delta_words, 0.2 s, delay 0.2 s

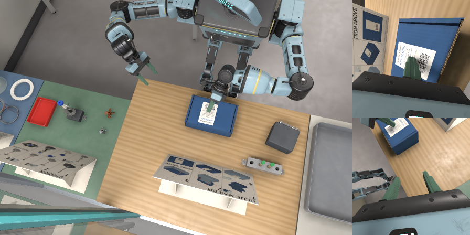R -208 1150 617, 50 79 -36, -59 0 -81, 60. L 75 1242 478, -37 78 -51, 22 61 76, 0. Base. Camera 1337, -7 94 33, 100 7 0

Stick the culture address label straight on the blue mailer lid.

R right 0 L right 6 down 10 away 23 tipaway 0 B500500500
